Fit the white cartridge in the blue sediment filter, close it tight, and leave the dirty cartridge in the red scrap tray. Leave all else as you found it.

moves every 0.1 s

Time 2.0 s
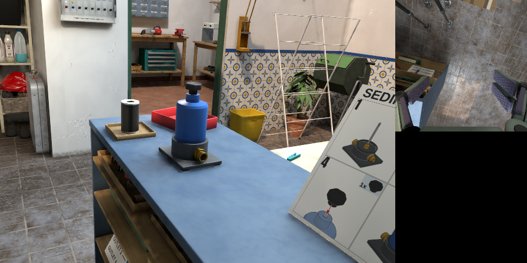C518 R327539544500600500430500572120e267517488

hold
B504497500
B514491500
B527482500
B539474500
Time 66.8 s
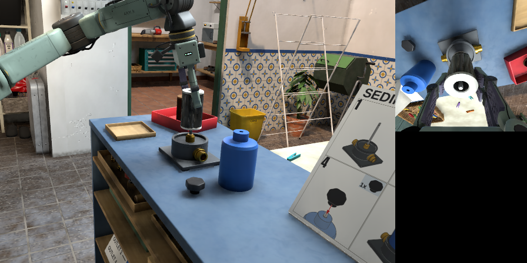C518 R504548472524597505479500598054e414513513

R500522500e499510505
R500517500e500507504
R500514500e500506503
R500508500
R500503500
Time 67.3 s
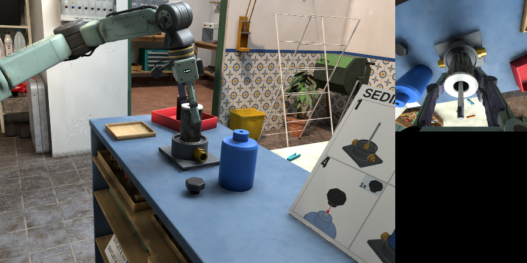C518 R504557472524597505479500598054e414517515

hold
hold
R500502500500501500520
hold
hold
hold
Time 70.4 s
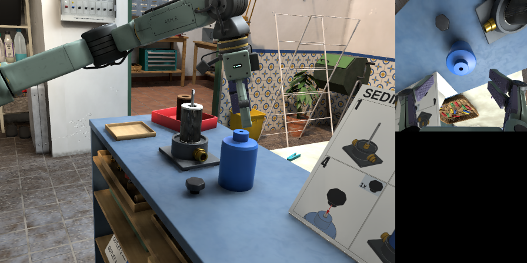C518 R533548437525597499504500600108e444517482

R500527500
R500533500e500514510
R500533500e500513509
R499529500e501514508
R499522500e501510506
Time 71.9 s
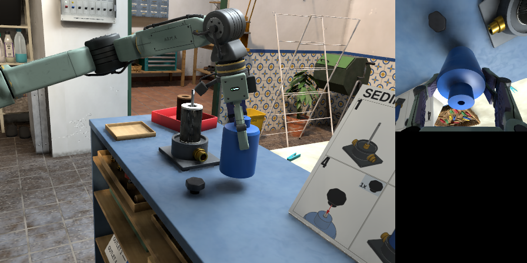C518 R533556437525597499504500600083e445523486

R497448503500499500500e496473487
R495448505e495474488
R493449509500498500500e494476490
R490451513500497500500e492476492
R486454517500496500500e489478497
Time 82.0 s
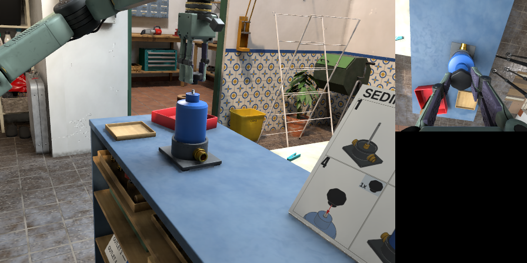C518 R504531472500600500422500437039e423500497

R500501500
R500505500
R500509499
R500510500
R500509500
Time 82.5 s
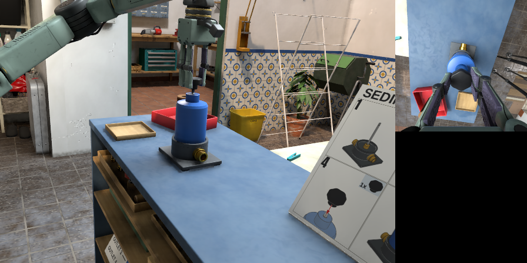C518 R504535472500600500422500437039e422502499

R500508500
R500506500
R500504500
hold
hold
R500503500500523500500
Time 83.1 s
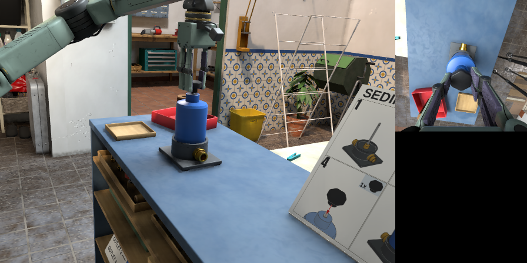C518 R504536471500600500422500437039e422503499

R499503500500545500500e504510504
R499503500500554500500
R499503501500555501500e505511504
R500503501500555501500
R500503501500557500500e505510503
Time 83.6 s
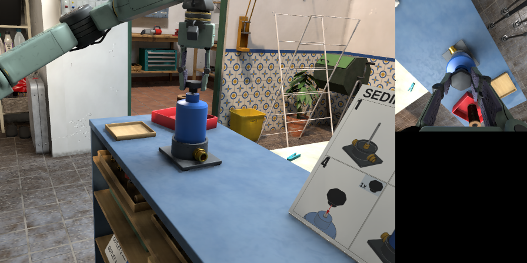C518 R504536471500600500403500524039e425508501

R500503501500557500500
R500503501500556501500e505510502
R500503501500555501500
R500503501500556500500e504509502
R500503501500556500500
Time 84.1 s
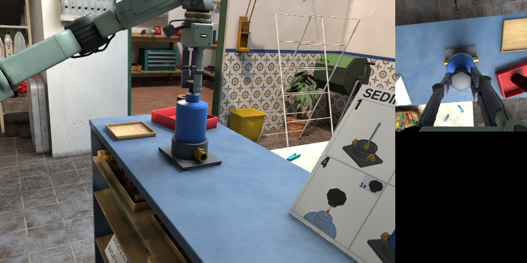C518 R503536471500600500470500596039e427513502

R500503501500555501500e503508501
R500503501500555501500e499499500
R500503501500556500500e498498501
R500503501500556500500
R500503500500555500500e500501501
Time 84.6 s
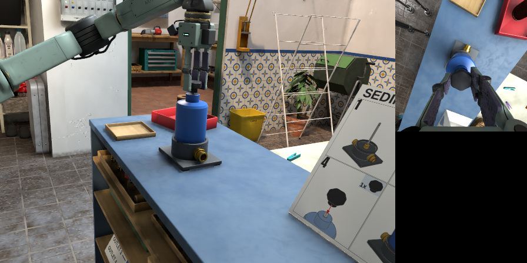C518 R503536472500600500565500576039e428514502

R500503500500556500500e498496500
R500503500500556500500
R500503500500557500500e503506501
R500503500500556500500e499498501
R500503500500556500500e498497501
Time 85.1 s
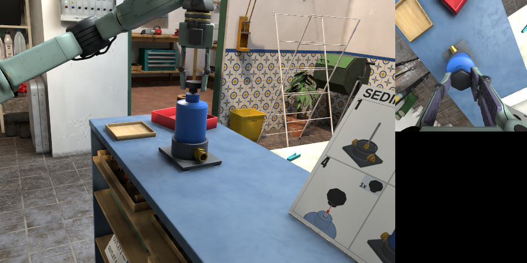C518 R504536472500600500599500483039e428514502

R500503500500555500500
R500503500500555500500e502505501
R500503500500556500500e499496500
R500503500500556500500e498498501
R500503500500552500500
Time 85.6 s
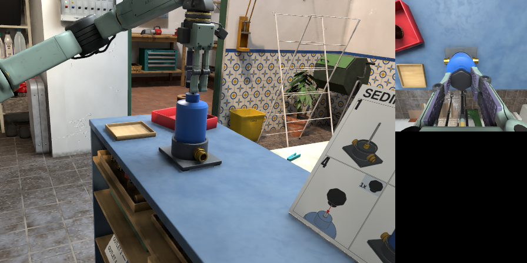C518 R504537472500600500538500408039e428514502

R500503500500533501500
R500503500500513501500
hold
R499503500500501500500
hold
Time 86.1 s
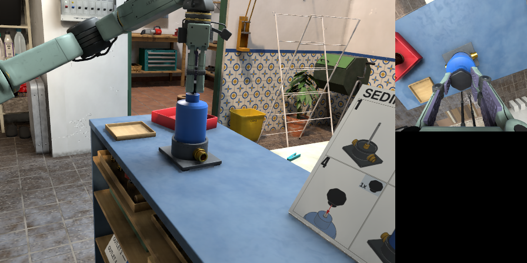C518 R504537472500600500510500400039e429515502

hold
R500503500500500501512
hold
hold
hold
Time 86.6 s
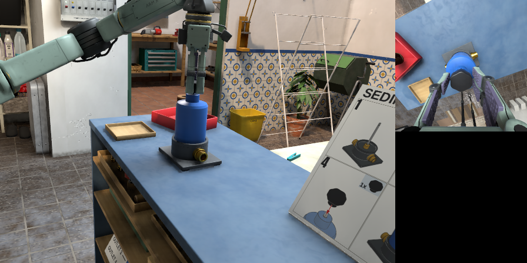C518 R504537472499600500510500400051e429516502

R499499500500496500500
R500500500500478500500e495494501
R500500500500458500500
R500499500500448500500e496491499
R500500500500446500500
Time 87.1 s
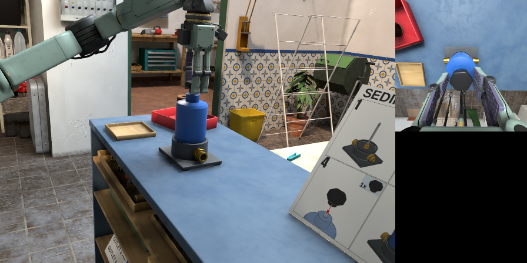C518 R504537472500600500558500418051e427513502

R500500500500446500500e495491499
R500500500500445500500
R500499500500445500500e495489498
R500500500500446500500
R500500500500445500500e494489498
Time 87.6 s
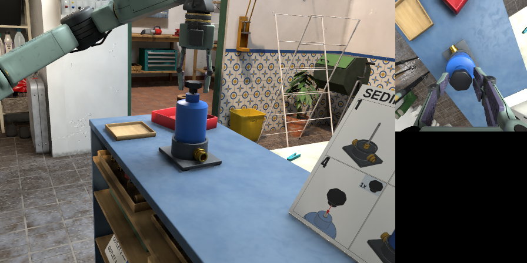C518 R504537472500600500600500506051e425508501

R500500500500447500500
R500499500500447500500e495489496
R500500500500446500500e499497499
R500500500500447500500
R500501500500445500500
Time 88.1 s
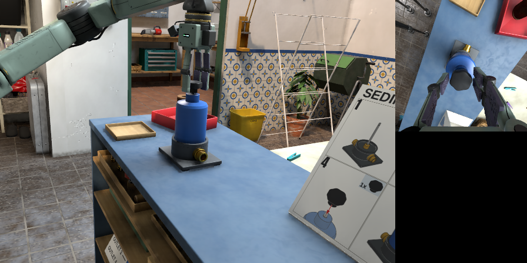C518 R504537472500600500550500587051e423505500

R500500500500446500500e500500500
R500499500500445500500
R500500500500446500500e501500500
R500500500500445500500
R500500500500446500500e500500500
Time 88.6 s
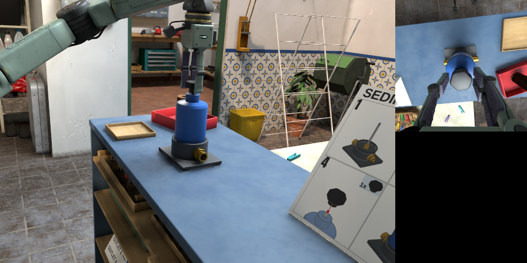C518 R504537472500600500453500588051e423504500

R500500500500447500500e502503500
R500500500500447500500
R500500500500445500500e500500500
R500499500500446500500
R500500500500445500500e500499500
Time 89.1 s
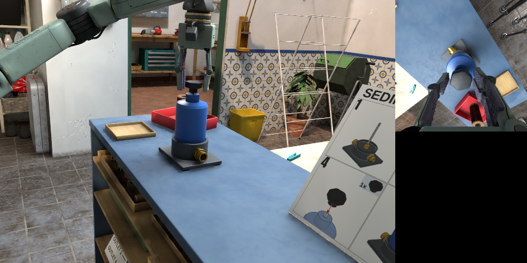C518 R504537472500600500400500508051e423504500

R500500500500446500500e502503501
R500500500500450500478
R500500500500467500500
R500500500500485500500
hold
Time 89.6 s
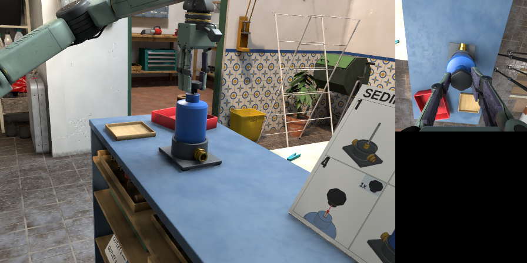C518 R504537472500600500419500441040e423504500

R500500500500504500500
R500500500500524500500
R500501500500544500500e504509503
R500501500500553500500
R500501501500555500500e505510503
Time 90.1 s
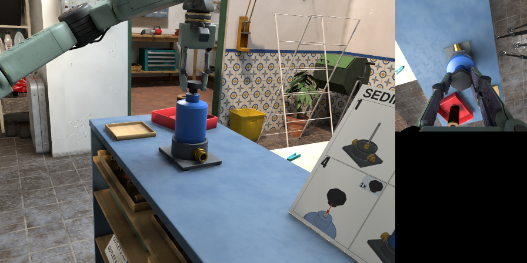C518 R504537471500600500401500490039e424507501

R500501501500556500500
R500501501500555500500e505509502
R500501501500555500500
R500501500500555500500e504508501
R500501501500556500500
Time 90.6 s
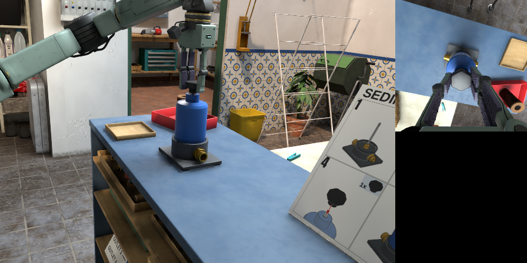C518 R504537471500600500441500580039e427512502

R500501501500554500500
R500501501500554501500e504507500
R500501501500554500500e498496500
R500501501500554500500e498495500
R500501501500555500500
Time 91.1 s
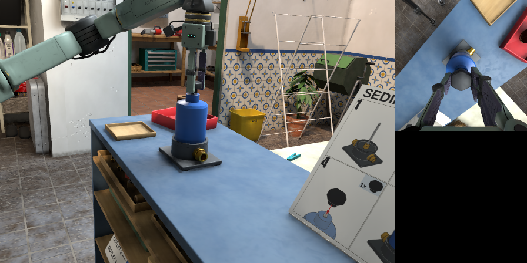C518 R504537471500600500537500593039e428514502

R500501501500555500500e503503500
R500501500500555500500e499495499
R500501500500554500500
R500501501500554501500e502504500
R500501501500555501500e500499499
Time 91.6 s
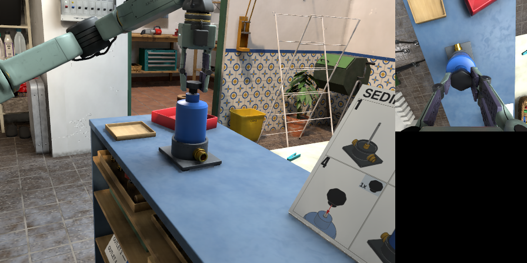C518 R504537472500600500598500517039e428515502

R500501500500555500500e498496500
R500501500500555500500e500500500
R500501500500556501500
R500501500500556501500e500498499
R500501500500555500500e498495500
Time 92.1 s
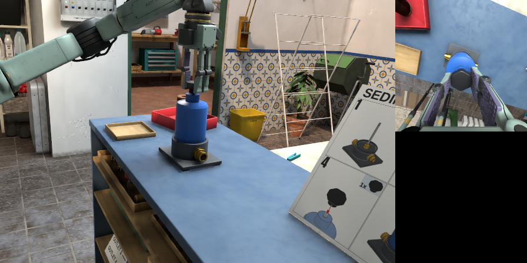C518 R504537472500600500566500425039e428514502

R500501500500554500500
R500501500500551501500e504506499
R500501500500534500500
hold
hold
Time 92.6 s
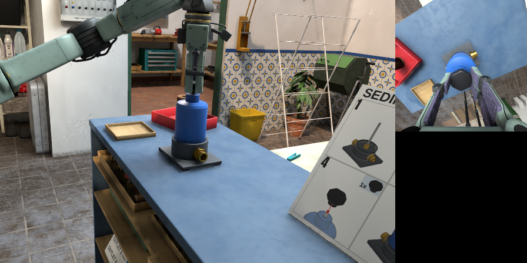C518 R504537472500600500503500400039e428515502

hold
R500501500500500500513
hold
hold
hold
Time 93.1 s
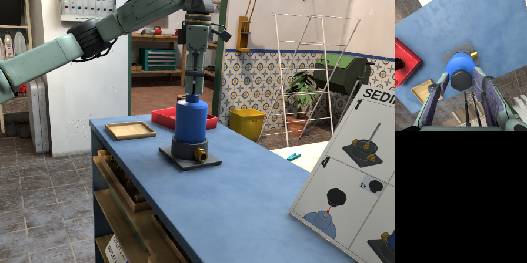C518 R504537472500600500503500400052e428516503

hold
hold
R500500500500488500500
R500500500500467500500e498496500
R500500500500451500500
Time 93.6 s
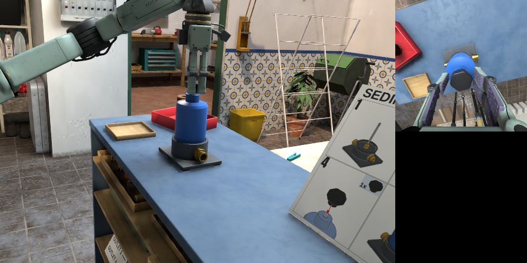C518 R504537472500600500524500403052e428515503

R500499500500445500500e496491499
R500500500500445500500
R500500500500446500500e495491499
R500500500500446500500
R500499500500446500500e495489498
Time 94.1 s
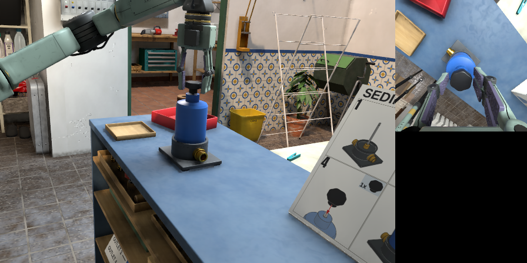C518 R504537472500600500597500478052e426511502

R500500500500445500500
R500500500500446500500e494489497
R500500500500445500500
R500499500500446500500e494489497
R500500500500445500500
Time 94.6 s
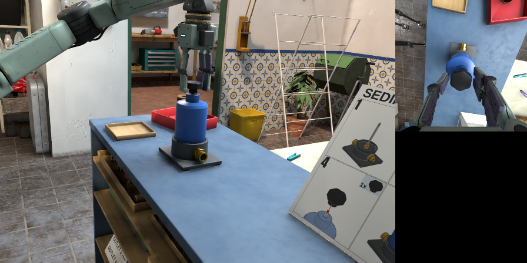C518 R504537472500600500571500571052e423505500

R500500500500446500500e499499500
R500500500500446500500
R500500500500447500500e500501501
R500500500500447500500
R500500500500446500500e500501500
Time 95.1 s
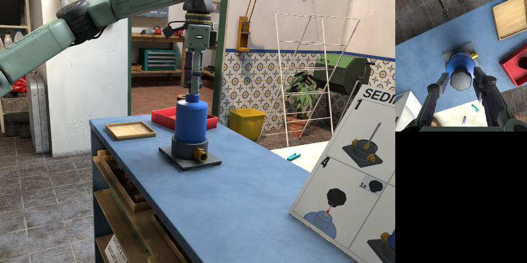C518 R504537472500600500479500598052e423504500

R500500500500446500500e501503501
R500500500500445500500
R500500500500446500500e500500500
R500500500500447500500
R500500500500445500500e500500500
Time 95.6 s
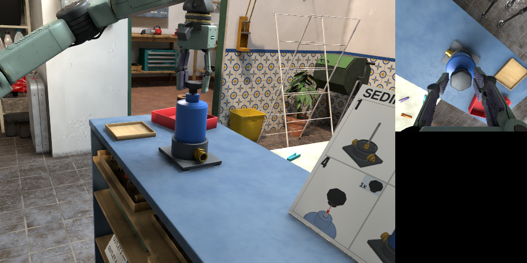C518 R504537472500600500406500535052e423504500

R500500500500445500500e501502501
R500500500500446500500
R500500500500446500500
R500500500501458500477e501502501
R500500500500477500500
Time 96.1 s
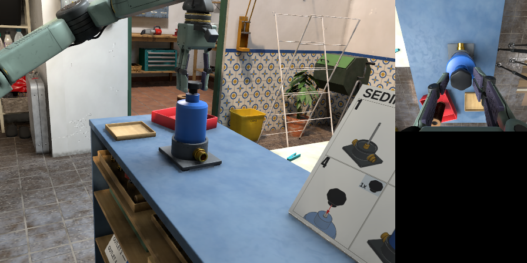C518 R504537472500600500413500450048e423504500

R500501500500492500500
R500500500500499500500
R500500500500513500500
R500500500500534500500
R500500500500549500500e505509502
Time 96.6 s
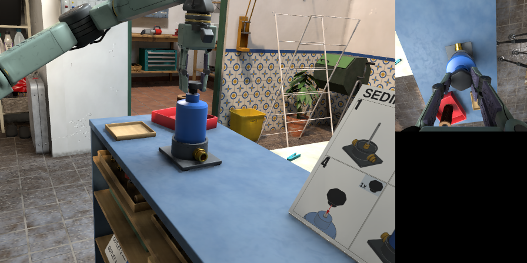C518 R504537472500600500403500477039e424507501

R500500500500553500500
R500500500500554500500e505509502
R500500500500554500500
R500500500500555500500e504509501
R500500500500555500500
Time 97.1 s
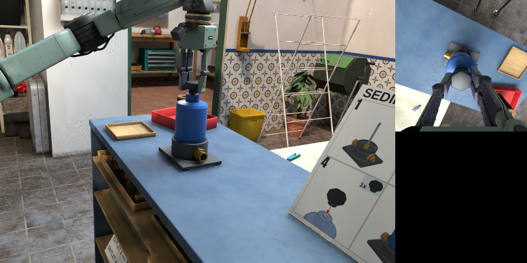C518 R504537472500600500429500570039e427512502

R500500500500554500500e504508501
R500500500500554500500
R500500500499555500500e503505501
R500500500500554501500e498496499
R500500501500555500500e498496500
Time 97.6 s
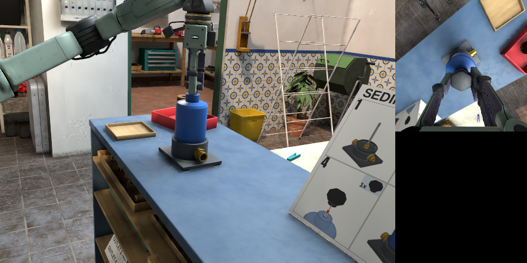C518 R504537471500600500521500598039e428514502

R500500501499554500500
R500500501500553500500e501502500
R500500501500554500500e498495499
R500500501500554500500
R500500501500555501500e503503499
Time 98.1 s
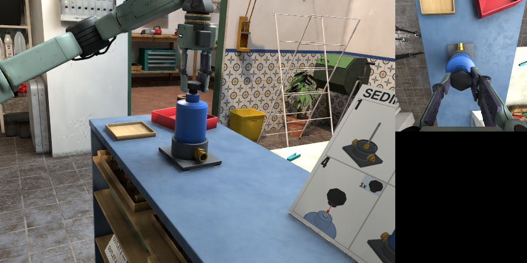C518 R504537471500600500594500535039e428514503

R500500501500556501500e499497499
R500500501500555500500e498496500
R500500501500554501500
R500500501500554501500e503504499
R500500501500554501500e498495499
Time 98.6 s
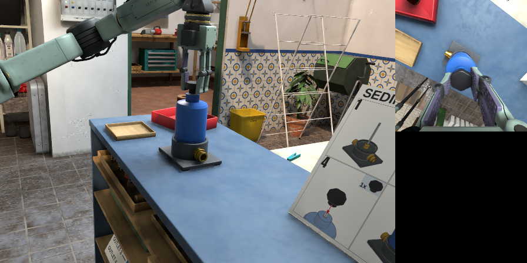C518 R504538471500600500585500447039e428515503

R500500501500554501500e499495499
R500500501500554500500
R501500501500555500500e504506499
R501500500500543500500
R501500500500521500500
